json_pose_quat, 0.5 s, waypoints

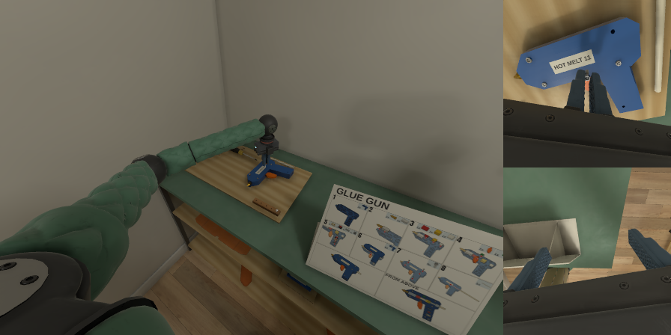R 645 -560 1167, 0 0 -100, 0 -100 0, 110. L 857 212 886, -1 -1 -100, 69 -72 0, 8. Base. Head 20 40. Camera 143 26 1479, 71 26 -65, 34 -94 -1
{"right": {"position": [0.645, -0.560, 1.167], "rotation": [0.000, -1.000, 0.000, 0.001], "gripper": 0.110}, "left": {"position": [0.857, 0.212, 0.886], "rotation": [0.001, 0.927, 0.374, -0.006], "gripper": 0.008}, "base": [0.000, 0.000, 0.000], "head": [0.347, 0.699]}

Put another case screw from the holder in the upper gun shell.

{"left": {"position": [0.915, 0.238, 0.879], "rotation": [0.000, 0.915, 0.403, -0.002], "gripper": 0.005}}
